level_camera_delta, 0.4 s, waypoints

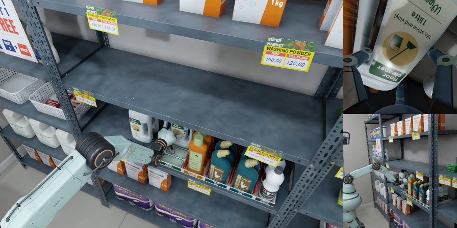R 25 922 899, 47 0 88, -88 -3 47, 104, tips 0 -64 145, 50 27 147, -51 30 147. Base. Camera 1071, 0 69 72, 100 0 0

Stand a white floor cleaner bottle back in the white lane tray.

R500500500500500499486t500514500i499500500m499495500 B500500500
